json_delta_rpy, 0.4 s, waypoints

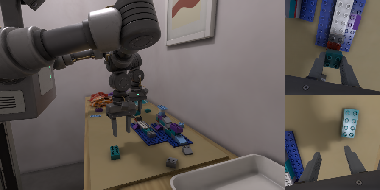R 417 -157 81, 0 0 -100, -98 -22 0, 49. L 548 64 84, 0 0 -100, -100 -8 0, 30. Base. Camera 302 -756 361, 32 92 -20, 94 -33 -1

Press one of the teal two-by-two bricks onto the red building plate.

{"right": {"position": {"x": -36.9, "y": -48.6, "z": -10.5}, "rotation": {"roll": 0.2, "pitch": 0.0, "yaw": -16.6}}, "left": {"position": {"x": 0.3, "y": -11.2, "z": -13.9}, "rotation": {"roll": -0.3, "pitch": 0.1, "yaw": 0.1}, "grip": 0.00}}
